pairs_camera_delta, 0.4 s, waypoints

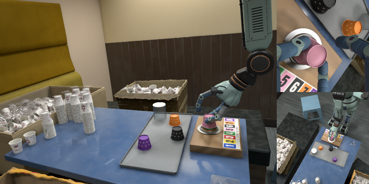R 250 83 768, -47 70 54, 4 -59 81, 44, tips 0 -30 147, 26 15 146, -26 15 147. Camera 419, -10 -95 -29

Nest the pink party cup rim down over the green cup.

position x=+0 y=+1 z=+0 grip=+1 thumb thumb_x=+0 thumb_y=-1 thumb_z=+0 index index_x=+1 index_y=+0 index_z=+0 middle middle_x=-1 middle_y=+0 middle_z=+0
